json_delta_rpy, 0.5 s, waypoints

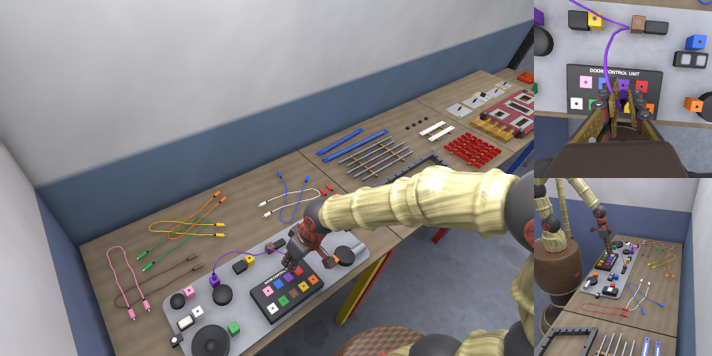R 417 121 949, 17 6 -98, 35 -94 0, 13. Base. Camera 31 411 1755, 64 -31 -70, -38 -92 6

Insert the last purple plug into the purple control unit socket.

{"arm": {"position": {"x": 6.2, "y": 2.1, "z": -15.7}, "rotation": {"roll": -1.9, "pitch": 7.8, "yaw": -0.1}, "grip": 0.05}, "base": {"forward": 0.2, "left": 0.1, "turn_left": 0.0}}
